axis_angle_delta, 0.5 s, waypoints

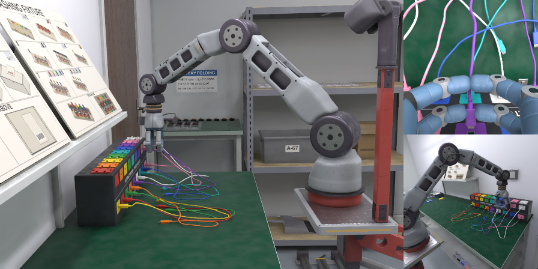R 858 -312 122, 1 1 -100, 1 100 1, 0, tips 18 -7 130, 18 6 131, -18 11 129, -18 -13 130. Base. Camera 656 1373 476, 2 -99 -17, -100 -1 -2

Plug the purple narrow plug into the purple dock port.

position: 2.1 0.0 -0.5; rotation: 0.17 0.34 0.93 0.7; thumb: 0.0 1.8 -1.4; index: 0.0 -2.7 -2.3; middle: 0.0 -2.6 -1.9; ring: 0.0 2.6 -1.9
base: 0.0 0.1 0.0
